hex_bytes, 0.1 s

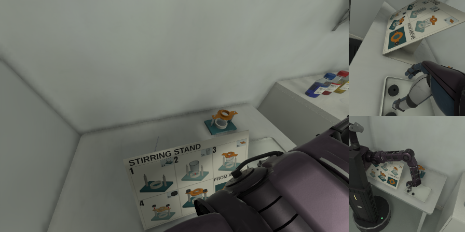R 408 520 177, 0 100 0, -95 0 31, 63, tips 13 2 105, 20 77 106, 6 77 106, -8 34 55, -18 33 50. Base. Head -30 46. Camera 590, 0 72 69, 100 0 0

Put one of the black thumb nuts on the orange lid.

80280681C8008008004387F98418008007CD8017FA7DF800800800800800800800800800800800800
